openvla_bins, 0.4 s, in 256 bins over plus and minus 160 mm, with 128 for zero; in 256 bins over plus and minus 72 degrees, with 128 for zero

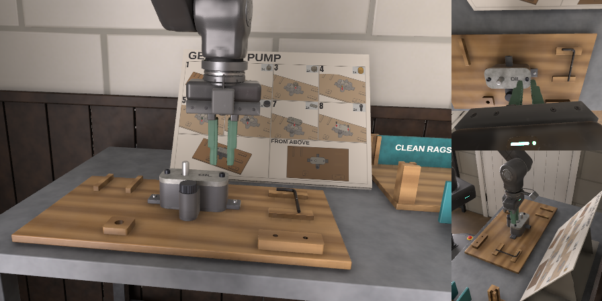R -6 10 601, -3 96 28, 100 4 -2, 16. Camera 272, 3 -96 -27

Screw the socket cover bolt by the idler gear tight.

115 94 75 162 110 126 92
